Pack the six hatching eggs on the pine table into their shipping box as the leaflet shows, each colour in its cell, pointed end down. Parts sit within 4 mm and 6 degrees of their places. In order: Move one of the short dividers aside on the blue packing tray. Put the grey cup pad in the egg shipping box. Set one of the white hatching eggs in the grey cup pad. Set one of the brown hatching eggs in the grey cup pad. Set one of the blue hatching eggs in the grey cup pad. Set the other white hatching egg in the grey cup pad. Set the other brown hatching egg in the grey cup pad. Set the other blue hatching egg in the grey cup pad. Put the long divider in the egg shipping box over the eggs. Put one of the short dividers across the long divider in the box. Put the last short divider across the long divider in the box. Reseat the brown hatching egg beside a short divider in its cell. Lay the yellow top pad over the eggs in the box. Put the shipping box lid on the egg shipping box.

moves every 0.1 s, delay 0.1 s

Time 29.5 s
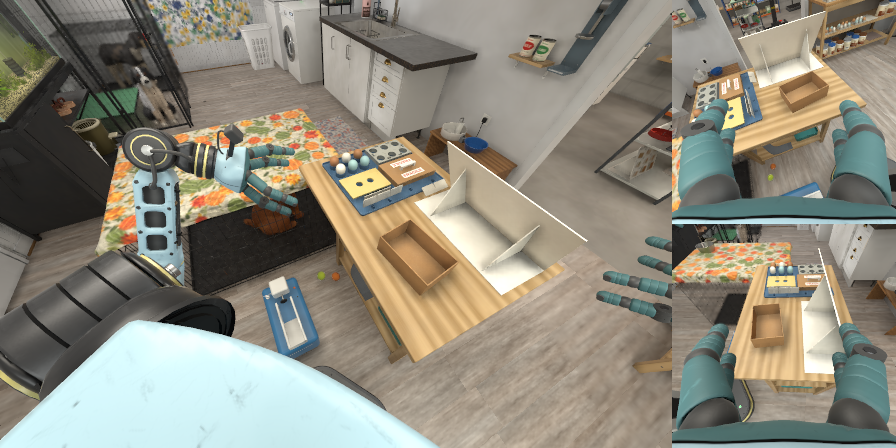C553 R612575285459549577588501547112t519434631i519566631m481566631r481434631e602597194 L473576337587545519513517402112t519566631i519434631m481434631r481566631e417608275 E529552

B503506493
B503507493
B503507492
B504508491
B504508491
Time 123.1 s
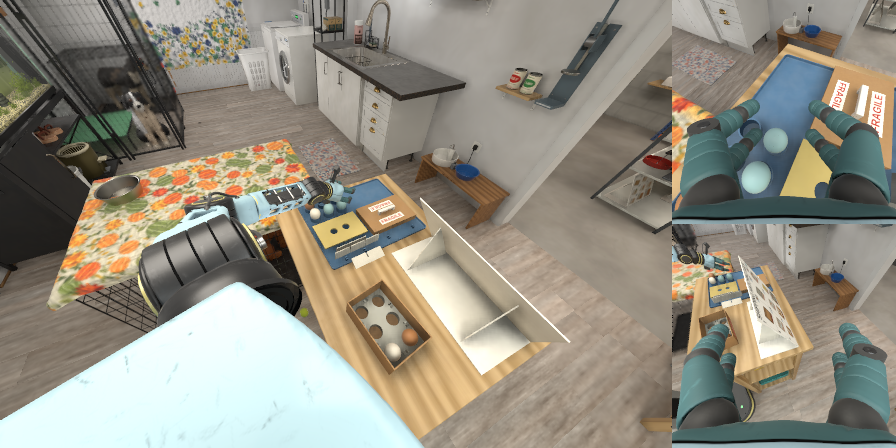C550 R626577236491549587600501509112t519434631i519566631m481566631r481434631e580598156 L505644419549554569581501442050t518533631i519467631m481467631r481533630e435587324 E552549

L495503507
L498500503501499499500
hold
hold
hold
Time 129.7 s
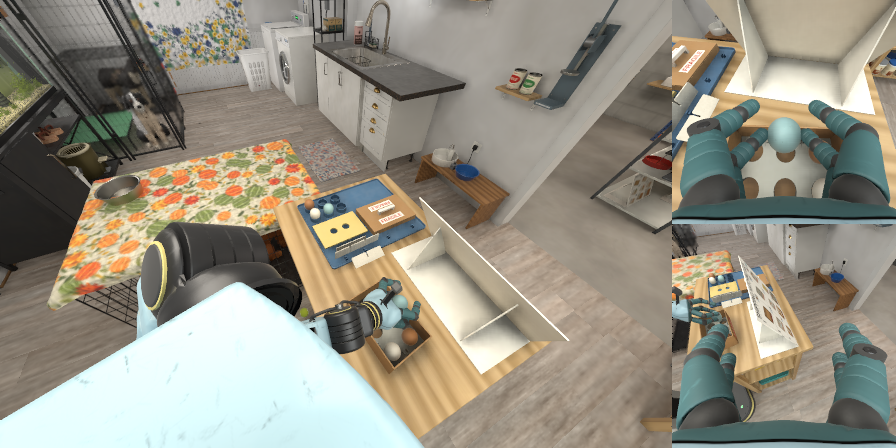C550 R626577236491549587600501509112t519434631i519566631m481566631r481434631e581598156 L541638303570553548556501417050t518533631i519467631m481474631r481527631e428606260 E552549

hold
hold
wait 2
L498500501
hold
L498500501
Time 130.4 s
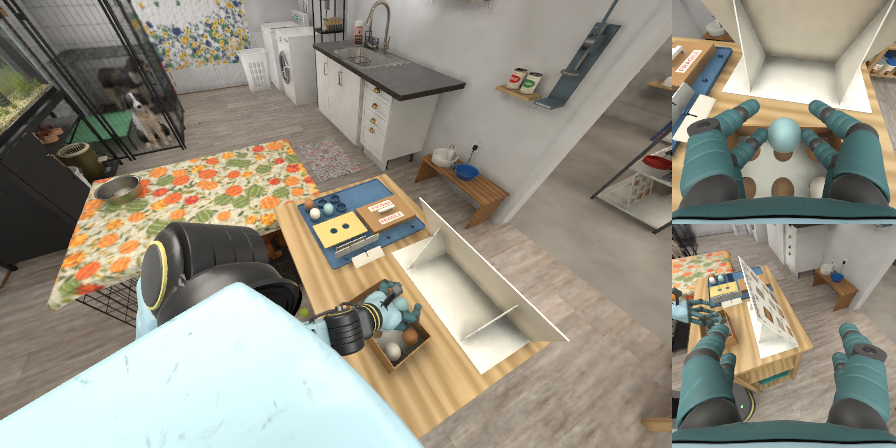C550 R626577236491549587600501509112t519434631i519566631m481566631r481434631e581598156 L541638303571553547555500417050t518533631i519467631m481474631r481527631e427606260 E552549

L498500501
hold
hold
hold
L499508499
L499518499500500501500e501501501
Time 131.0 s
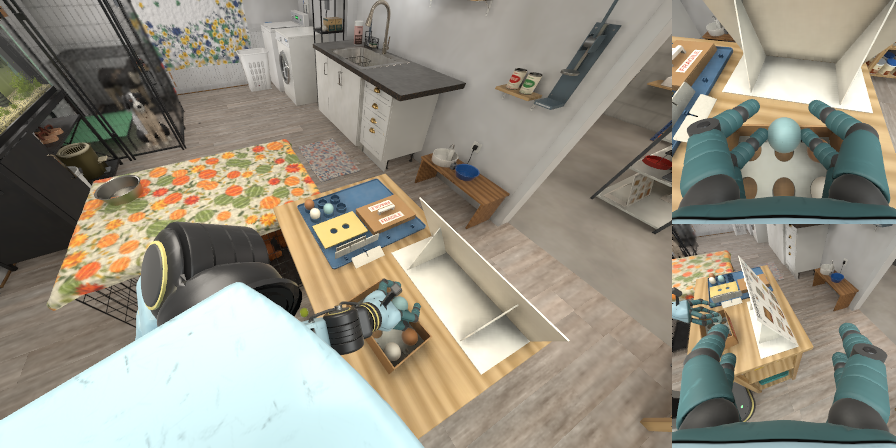C550 R626577236491549587600501509112t519434631i519566631m481566631r481434631e581598156 L541639303571553547555500417050t518533631i519467631m481474631r481527631e427606260 E552549

L498527499
L498530500
L498531500
L498530500
L499526499
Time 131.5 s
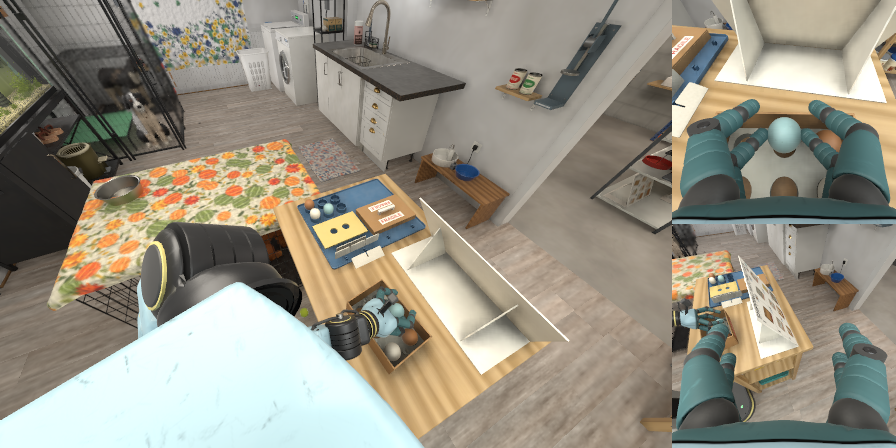C550 R626577236491549587600501509112t519434631i519566631m481566631r481434631e581598156 L541651303570553547555501417050t518533631i519467631m481474631r481527631e429606259 E552549

L499520499
L499515500
L498512500
hold
hold
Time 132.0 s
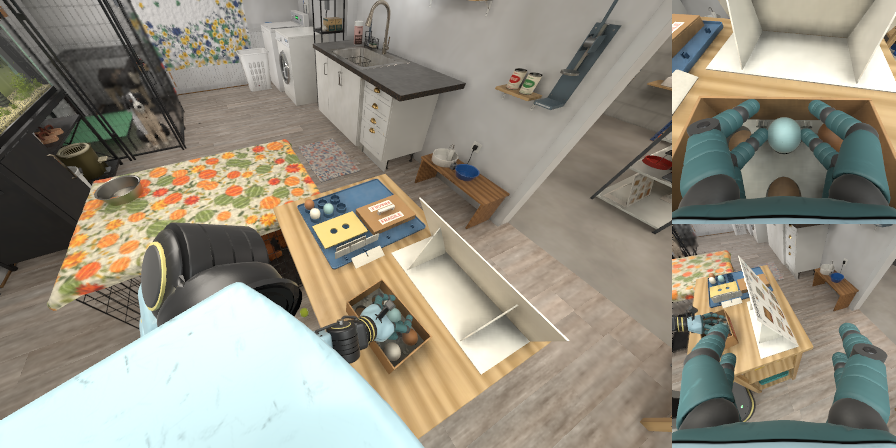C550 R626577236491549587600501509112t519434631i519566631m481566631r481434631e581598156 L541659303570553547555501417050t518533631i519467631m481474631r481527631e432607256 E552549

hold
hold
Lm500493500r500507500
hold
Lm500493500r500507500
Lr500503500
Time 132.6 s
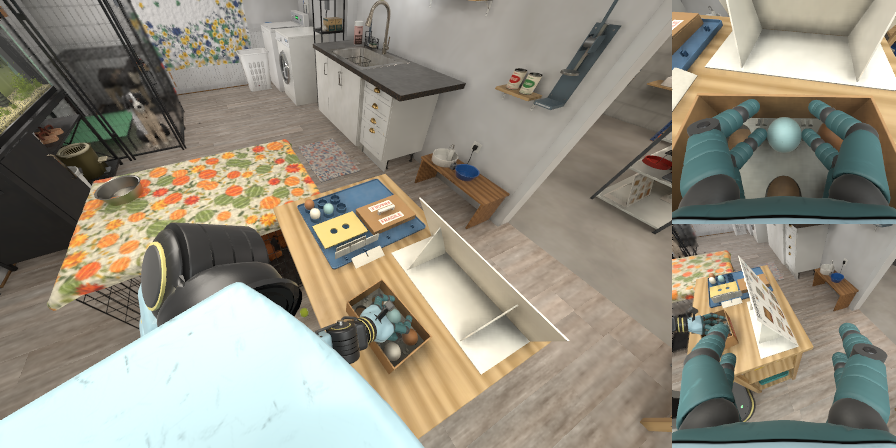C550 R626577236491549587600501509112t519434631i519566631m481566631r481434631e581598156 L541659303570553547555501417050t518533631i519467631m481471631r481530631e432607256 E552549

Lm500499500r500499500
Lm500501500
hold
hold
hold
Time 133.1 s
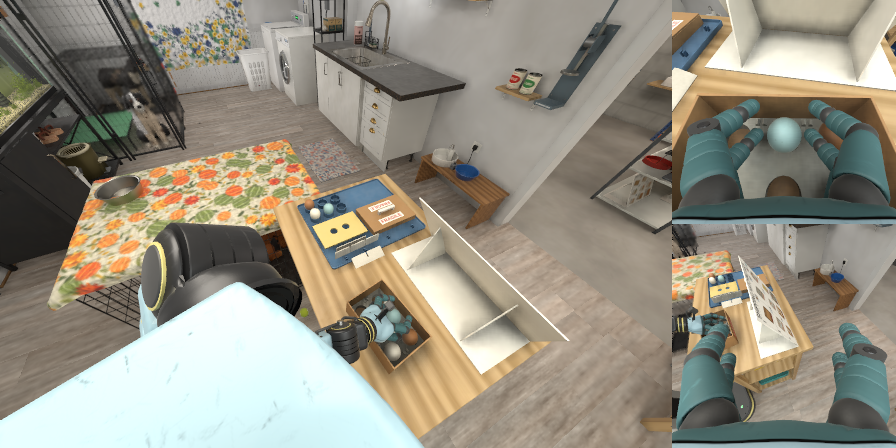C550 R626577236491549587600501509112t519434631i519566631m481566631r481434631e581598156 L541659303570553547555501417050t518533631i519467631m481468631r481532631e432607256 E552549

hold
hold
L496491499t500506500i500494500m500493499r500507499
L493482498m500493499e488495505
L489474503499499500500m500494500r500506500
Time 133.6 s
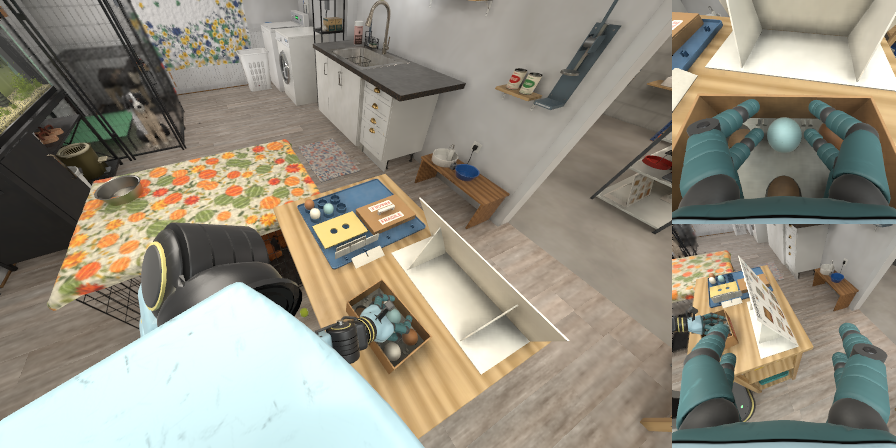C550 R626577236491549587600501509112t519434631i519566631m481566631r481434631e580598156 L540657303570553547555501417056t518536631i519464631m481465631r481535631e430606257 E552549

L485470511498498500500
L479472527496494502500
L474476541494490503500e485496526
L470482551492487504500e488497529
L469486554492486504500e491497528
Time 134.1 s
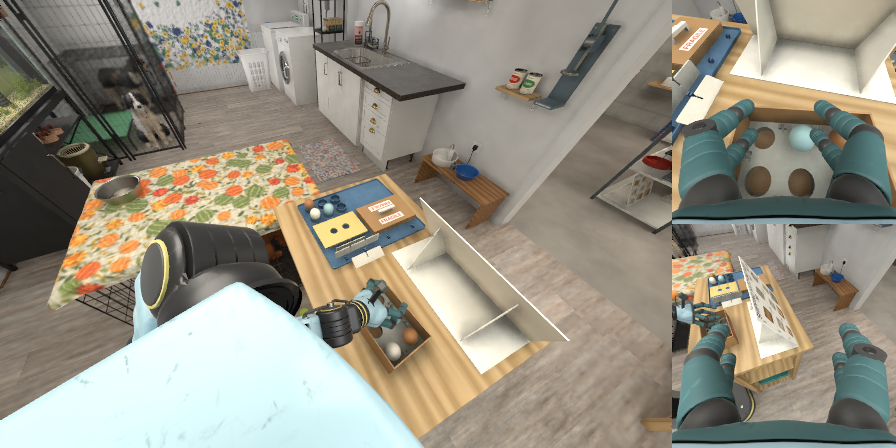C550 R626577236491549587600501509112t519434631i519566631m481566631r481434631e581598156 L532646313565558549562498421062t518539631i519461631m481461631r481539631e423604266 E552549

L468489556493485505500e494497526
L467492556494484505500e496498524
L467494556494484504500
L467495556495484504500
L467496557495484504500e502501521
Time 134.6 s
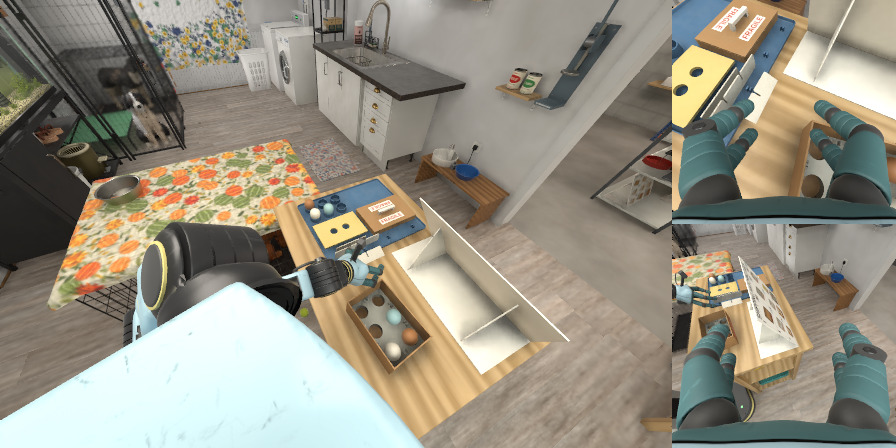C550 R626577236491549587600501509112t519434631i519566631m481566631r481434631e581598156 L518642337550567555578494437062t518539631i519461631m481461631r481539631e421603277 E552549

L467497557496483503500e504502521
L466498557496483503500e506502522
L466499556497483503500e508503521
L467499556498483503500e510504521
L467500556499483503500e512504522
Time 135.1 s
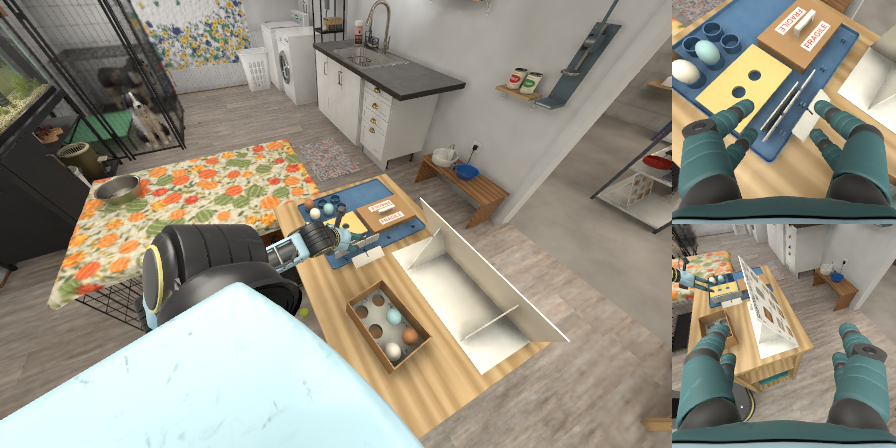C550 R626577236491549587600501509112t519434631i519566631m481566631r481434631e581598156 L505641359534573559590494456062t518539631i519461631m481461631r481539631e422603285 E552549

L467501556499483503500e513504523
L467502556500483503500e515503524
L467504556500483502500e516503524
L467504555501483502500e517502525
L468505552502483502500e518502524
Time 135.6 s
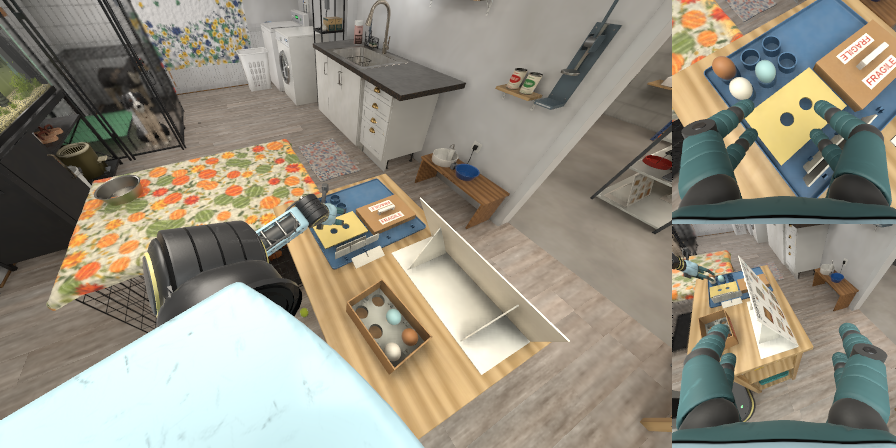C550 R626577236491549587600501509112t519434631i519566631m481566631r481434631e581598156 L490642386514575564598497482062t518539631i519461631m481461631r481539631e429604297 E552549

L471506548502485502500e518501523
L476507540502487502500e517500520
L480506533502490501500
L485505523502492501500
L490504515502495501500
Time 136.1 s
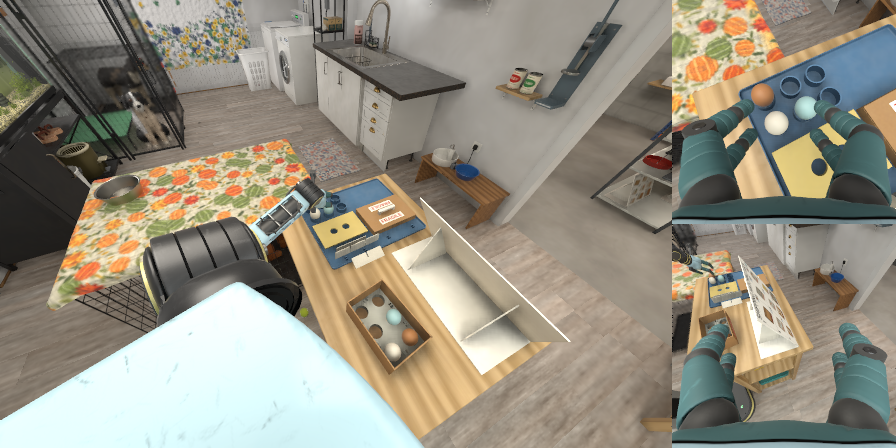C550 R626577236491549587600501509112t519434631i519566631m481566631r481434631e581598156 L479644404500574567600499501062t518539631i519461631m481461631r481539631e435604305 E552549

L494502507
hold
hold
L499500500
hold
hold
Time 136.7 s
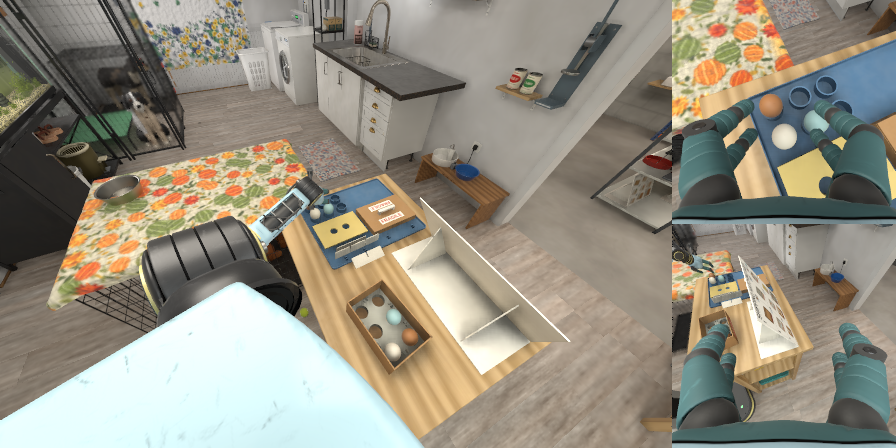C550 R626577236491549587600501509112t519434631i519566631m481566631r481434631e581598156 L476646409496573568600500505062t518539631i519461631m481461631r481539631e437604307 E552549

hold
hold
L500499498
hold
L500499498
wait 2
Lt500510500i500492500m500508500r500492500
Lt500507501i500496501
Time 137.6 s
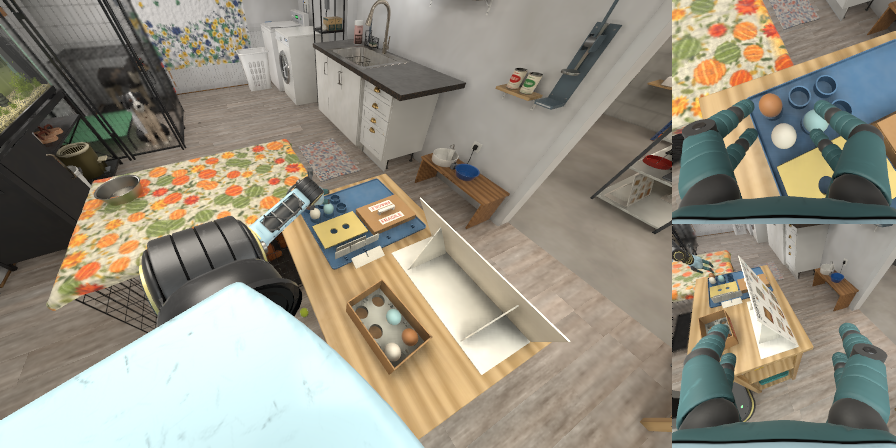C550 R626577236491549587600501509112t519434631i519566631m481566631r481434631e581598156 L477645408496573568600500505062t518539631i519461631m481461631r481539631e437604306 E552549

Lt500513499i500491499
Lt500516497i500491499
Lt500516497i500491499m500501500
Lt500516496i500491499
Lt500512496i500491498
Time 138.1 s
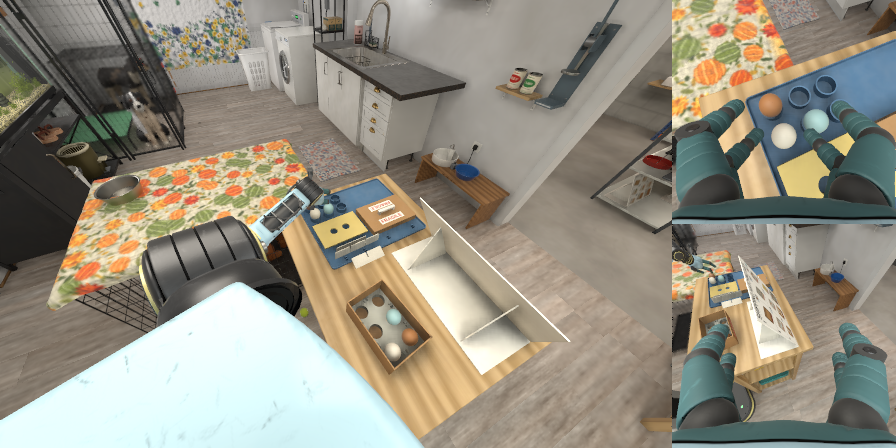C550 R626577236491549587600501509112t519434631i519566631m481566631r481434631e581598156 L477645408496573568600500505097t518562629i519449630m481469631r481531631e437604306 E552549

Lt500510497i500491498
Lt500508498i500491498
Lt500506498i500491497
Lt500507497i500491497
Lt500507497i500493498
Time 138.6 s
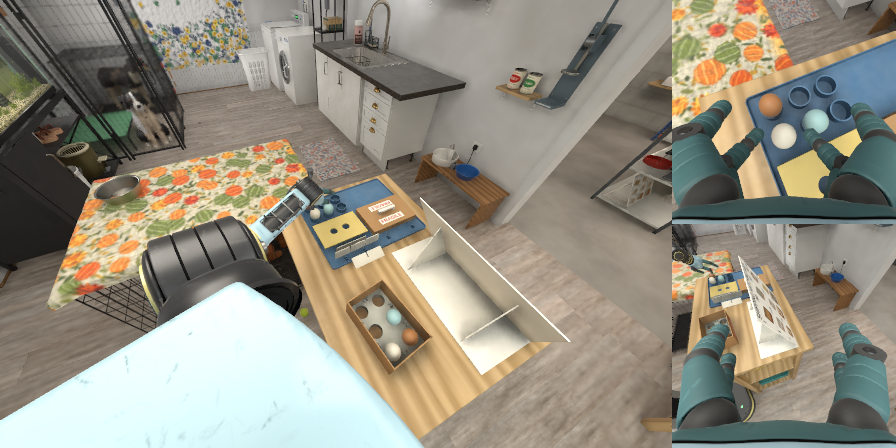C550 R626577236491549587600501509112t519434631i519566631m481566631r481434631e581598156 L477645408496573568600500505112t518576624i519437628m481469631r481531631e437604306 E552549

hold
L499500499t500506497i500496499
L499507500t500506497i500496499
L500515500500499500500t500506496i500496499
L500522500t500506496i500496499
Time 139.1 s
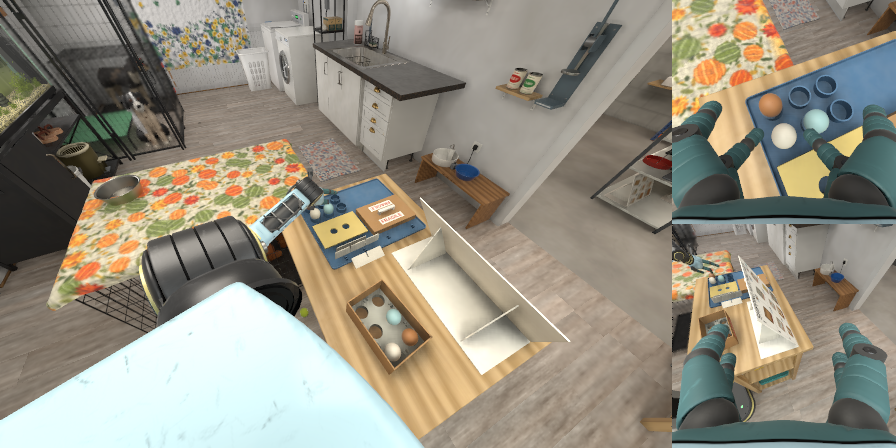C550 R626577236491549587600501509112t519434631i519566631m481566631r481434631e581598156 L477647408496573568600500505112t518587619i519428626m481469631r481531631e438605306 E552549

L500524499i500496499
L499522499i500496499
L499519498i500496498e504502499
L499514499i500496498e503501501
L500510499i500496498e502501501
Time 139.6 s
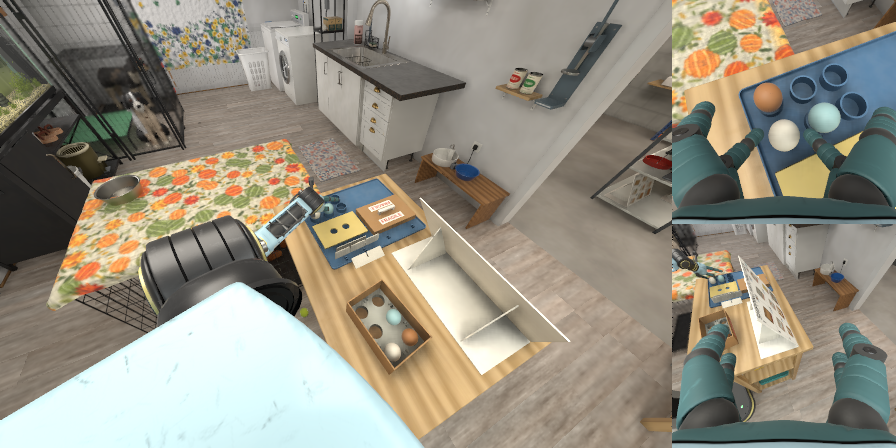C550 R626577236491549587600501509112t519434631i519566631m481566631r481434631e581598156 L477657408496573568600500506112t518592615i519422624m481469631r481531631e440606305 E552549

L500506500
Li500497499
L499500499i500497499
Li500497499
Li500496498
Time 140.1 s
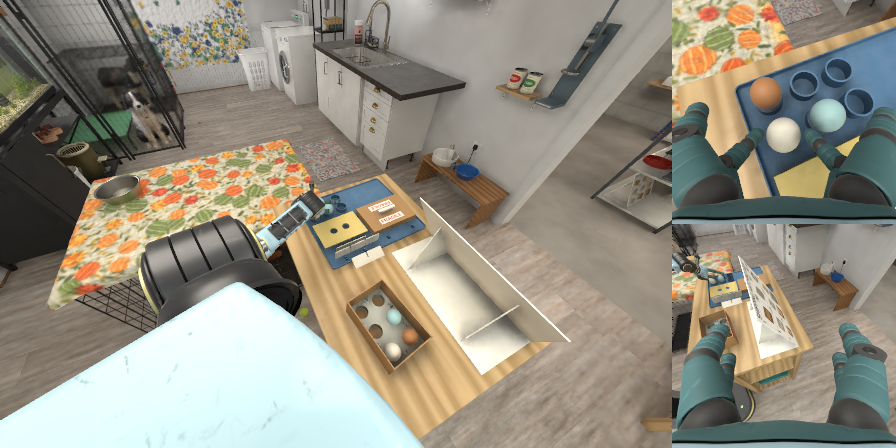C550 R626576236491549587600501509112t519434631i519566631m481566631r481434631e581598156 L477659409496573568600500506112t518592616i519417622m481469631r481531631e440607306 E552549

Li500496497m500506500r500493500
Li500495497
Li500496497
Li500496498
Li500496497m500504499r500495499
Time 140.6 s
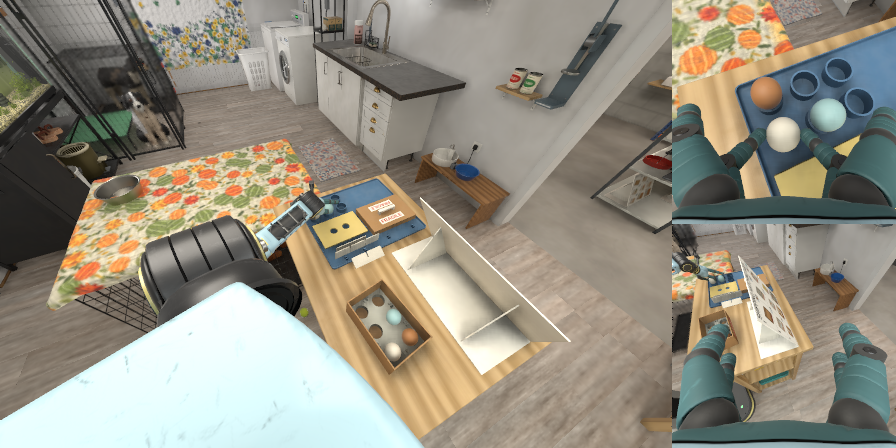C550 R626576236491549587600501509112t519434631i519566631m481566631r481434631e581598156 L477659408496573568600500506112t518592616i519411618m481472631r481526632e440607306 E552549

Lm500506499r500493499
Lm500508499r500491498
Li500498498r500491498
Li500498498m500509498
Li500498498
hold
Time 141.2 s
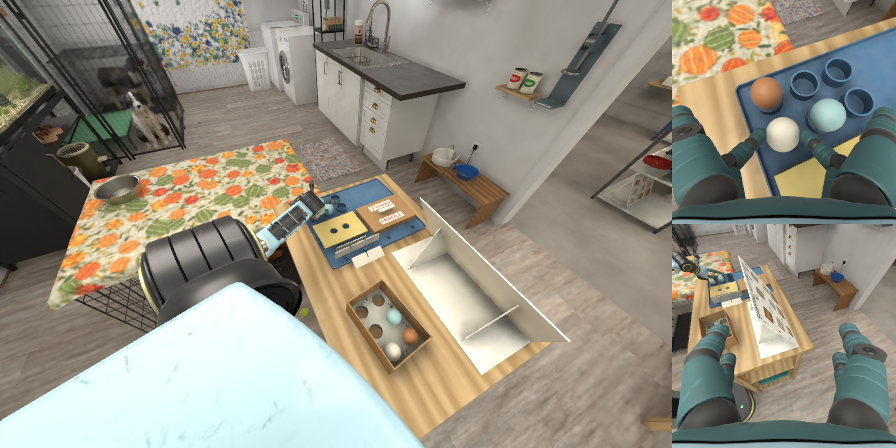C550 R626576236491549587600501509112t519434631i519566631m481566631r481434631e581598156 L477659408496573568600500506112t518592616i519406614m481473631r481525631e440607306 E552549

hold
L500497499
L500493499
L499484499
L500475497
L506466488500501500500
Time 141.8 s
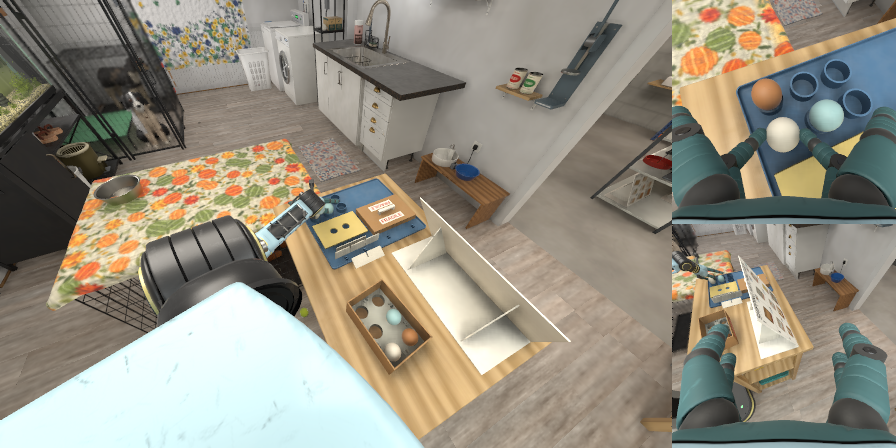C550 R626576236491549587600501509112t519434631i519566631m481566631r481434631e581598156 L477657408496573568600500506112t518592616i519406613m481473631r481525631e440606305 E552549

L514462475500502500500e488498492
L523464462500503500500e488500486
L528471452500504500500e490503483
L531478447499505500500e494506480
L533483445499505500500e497507480
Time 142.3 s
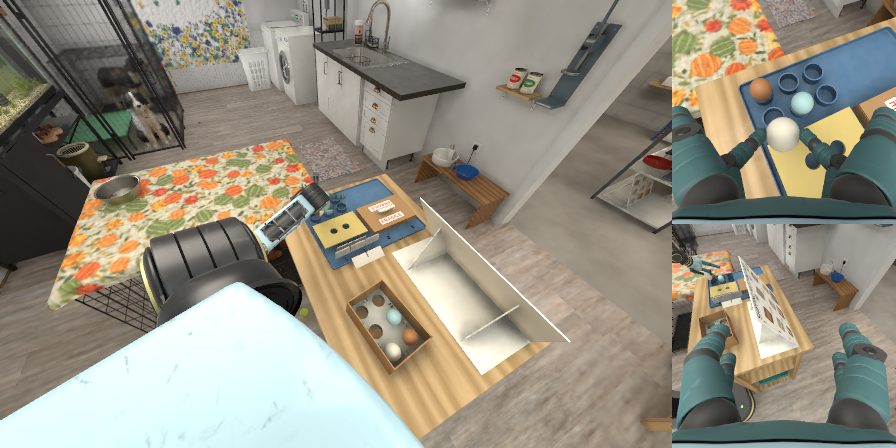C550 R626577236491549587600501509112t519434631i519566631m481566631r481434631e581598156 L484642397498573568600500503112t518592615i519406613m481473631r481525631e435606301 E552549

L533487444499505500500e500507481
L534489443500504500500e503508481
L534491442500504500500e505508482
L534493442500505500500e507508483
L534495443500505500500e509508485
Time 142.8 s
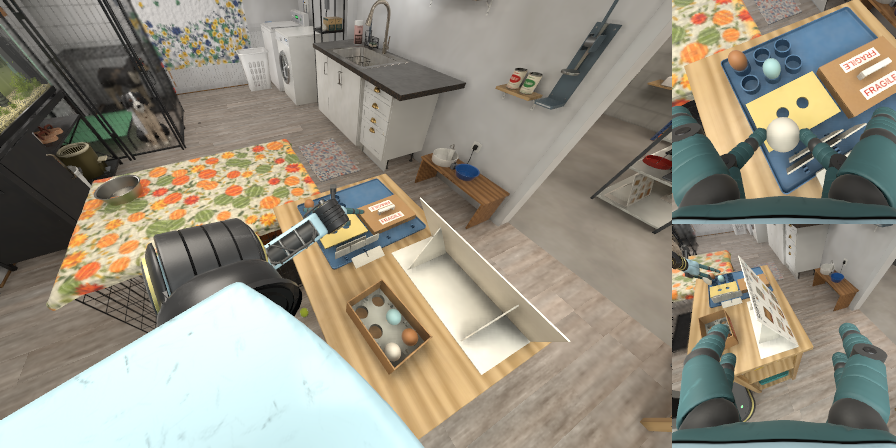C550 R626577236491549587600501509112t519434631i519566631m481566631r481434631e581598156 L498636373502573568600501496112t518592615i519406613m481473631r481525631e435609292 E552549

L534497443499505499500e511509485
L535498443499504499500e514510486
L535499442499504499500e516510485
L535501442500505500500e518510485
L534502443500505500500e522511475
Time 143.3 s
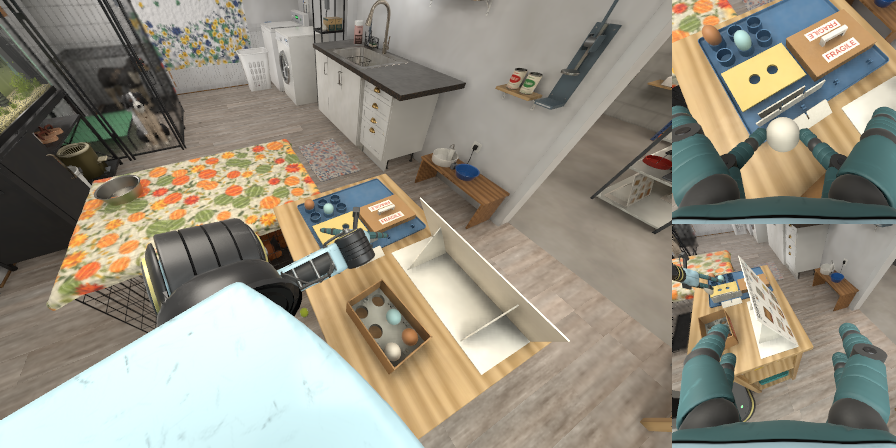C550 R626577236491549587600501509112t519434631i519566631m481566631r481434631e581598156 L513635348507573568599501489112t518592615i519406613m481473631r481525631e439613286 E552549

L532504445500505500500e524510469
L530505449500504499500
L526505457500504499500
L520505465
L514505476
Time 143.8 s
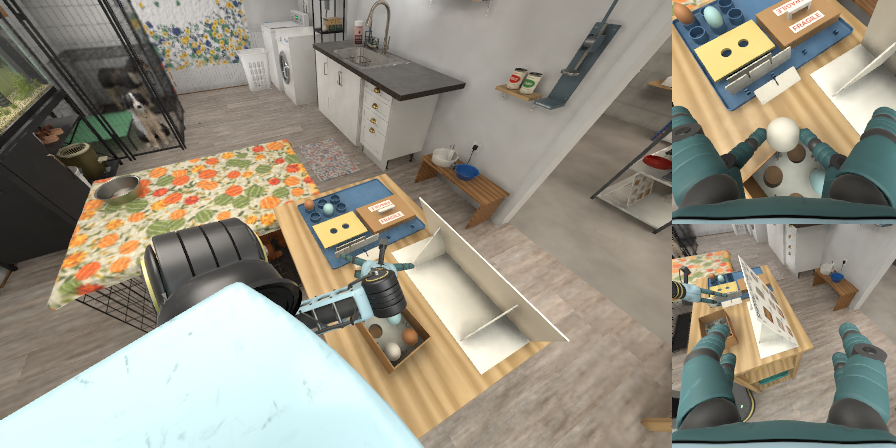C550 R626577236491549587600501509112t519434631i519566631m481566631r481434631e580598156 L528637324512573568598501482112t518592615i519406613m481473631r481525631e449617274 E552549

L509504484500502500500
L504502491
hold
hold
L498500500499500499500
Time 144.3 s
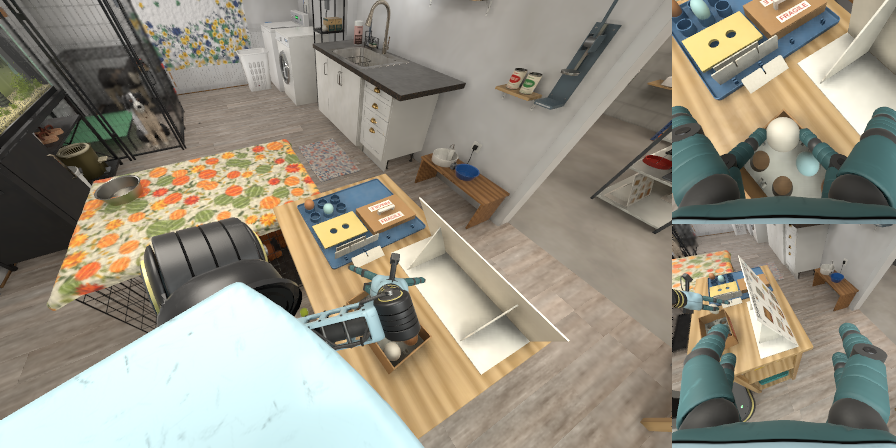C550 R626577236491549587600501509112t519434631i519566631m481566631r481434631e580598156 L532638318513572568598501480112t518592615i519406613m481473631r481525631e451618272 E552549

hold
hold
L499509501
L499518501499500500500e496500503
L499527500e494499503
